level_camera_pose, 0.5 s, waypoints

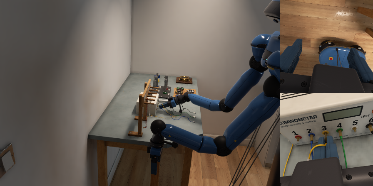R 191 844 1819, -87 47 15, 16 -1 99, 5. L 106 831 1073, 0 100 0, 25 0 97, 94. Base. Camera 888, 1 37 93, 100 -3 0
R548711705413547515516499599005 L527708518500600500525500597094 B500500500

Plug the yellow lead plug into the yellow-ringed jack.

R545711705413547515516500599000
